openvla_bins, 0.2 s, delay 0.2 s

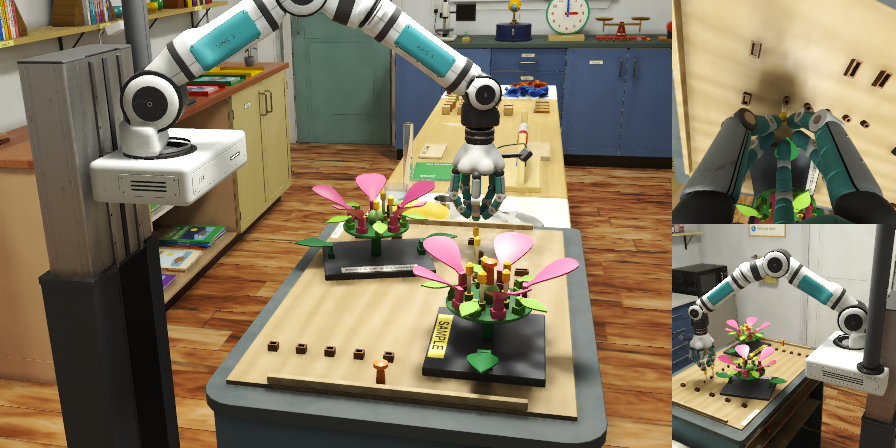R 296 -27 1643, 3 94 33, -76 23 -60, 22, tips 0 -19 146, 18 -6 147, 11 15 147, -11 15 147, -18 -6 147. Base. Camera 634, -3 -94 -33

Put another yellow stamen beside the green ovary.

127 133 130 128 128 128 35 128 128 128 128 128 128 128 128 128 128 128 128 128 128 128 128 128 128
